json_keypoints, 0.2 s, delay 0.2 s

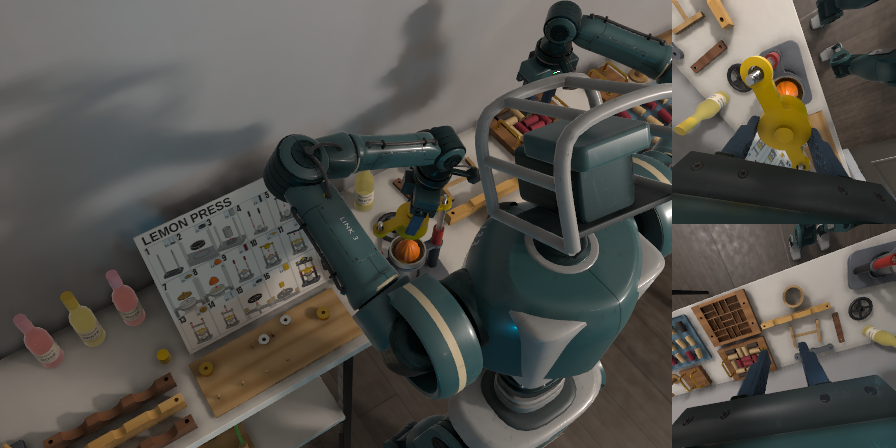R 399 -360 333, 0 0 -100, 9 100 0, 40. L 347 -6 254, 12 14 -98, -77 64 0, 66. Base. Camera -243 536 1321, 50 -30 -81, -53 -85 -1
{"right": {"points": [399.5, -359.7, 452.7, 396.5, -389.9, 332.8, 402.0, -330.1, 332.6]}, "left": {"points": [332.9, -22.3, 372.4, 313.4, 21.8, 254.3, 380.1, -33.1, 254.4]}, "base": [0.0, 0.0, 0.000]}

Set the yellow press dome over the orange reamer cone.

{"right": {"points": [399.9, -360.1, 452.6, 396.9, -390.3, 332.7, 402.3, -330.5, 332.5]}, "left": {"points": [332.7, -22.9, 360.9, 317.0, 17.7, 242.9, 375.5, -30.6, 242.8]}, "base": [-0.1, 0.0, 0.000]}
